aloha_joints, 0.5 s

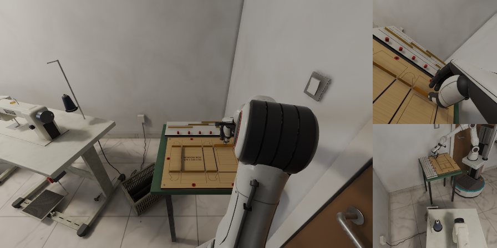R joints 41 12 111 25 27 -50, 557 -348 871, 3 0 -100, 92 -39 3, 12, tips 22 50 177, 33 83 178, 9 84 178, -14 57 94, -31 55 85. Torso joints 390. Base. Head -23 36. Camera 22 121 1473, 75 -32 -59, -39 -92 0
[0.721, 0.206, 1.939, 0.429, 0.467, -0.880, 0.09, 0.022, 0.050, 0.177, 0.033, 0.083, 0.178, 0.009, 0.084, 0.178, -0.014, 0.057, 0.094, -0.031, 0.055, 0.085, 0.390, 0.000, 0.000, 0.000, -0.400, 0.627]

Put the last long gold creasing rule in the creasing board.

[0.721, 0.205, 1.940, 0.410, 0.475, -0.866, 0.09, 0.022, 0.050, 0.177, 0.033, 0.083, 0.178, 0.009, 0.084, 0.178, -0.014, 0.057, 0.094, -0.030, 0.055, 0.085, 0.390, 0.000, 0.000, 0.000, -0.400, 0.627]
